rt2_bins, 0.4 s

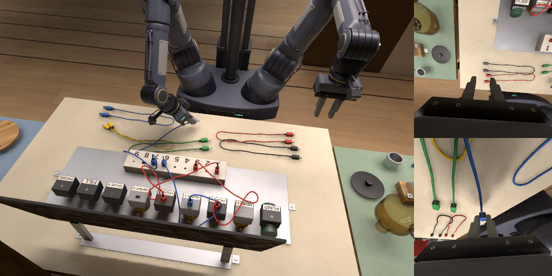R 317 -124 58, -38 47 -80, -78 -63 0, 14. L 412 300 252, 0 0 -100, 0 -100 0, 31. Base. Camera 1043 18 797, -65 -7 -75, -14 99 3

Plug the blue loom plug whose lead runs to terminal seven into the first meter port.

0 157 133 209 82 92 164 255 128 128 128 128 128 128 184 128 128 128
